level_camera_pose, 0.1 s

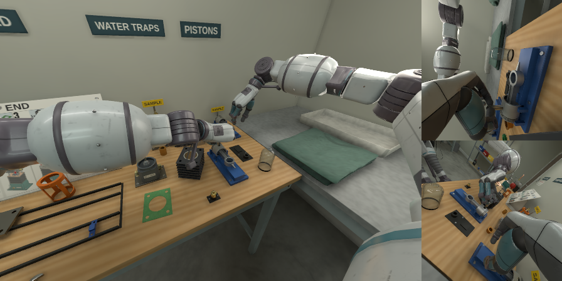R 142 310 661, -9 99 14, -84 0 -54, 20, tips 22 30 153, 23 86 155, 8 54 93. L 36 323 505, -2 64 77, -98 15 -15, 0, tips 24 -43 133, 27 -69 136, 9 -55 84. Base. Camera 416, 0 55 84, 100 0 0
R536578415491599514416500446020t500500500i500500500m500500500 L509581376498564577402515485000t500500500i500500500m500500500 B500500500

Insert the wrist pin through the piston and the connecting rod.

Lt500498499i500503499
